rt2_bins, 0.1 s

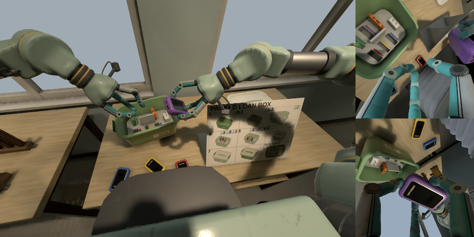R 404 -69 1102, 9 76 -65, -43 62 66, 62, tips 0 -35 146, 36 22 146, -34 21 146. L 425 97 1092, 0 -57 -82, 0 -82 57, 23, tips 0 39 146, 9 -5 147, -9 -5 147. Base. Head -9 49. Camera 103 -12 1393, 65 -10 -76, -15 -99 0

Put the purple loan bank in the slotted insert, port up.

0 131 144 117 133 145 122 172 128 128 128 128 128 128 128 128 128 128 128 128 128 128 128 213 128 128 128 128 128 128 128 128 128 128 128 128 128 128
